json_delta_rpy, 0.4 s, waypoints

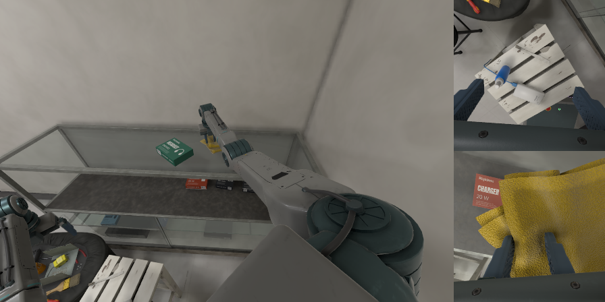R 793 -528 1052, 11 -12 -99, -45 -89 6, 37. L 724 240 991, 0 0 -100, 0 -100 0, 110. Camera 120 -58 1617, 58 -52 -62, -67 -75 0

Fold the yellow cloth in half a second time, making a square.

{"right": {"position": {"x": -0.3, "y": 0.7, "z": -2.1}, "rotation": {"roll": -0.1, "pitch": 0.2, "yaw": 0.0}, "grip": 0.26}, "left": {"position": {"x": 0.5, "y": -0.2, "z": -0.4}}}
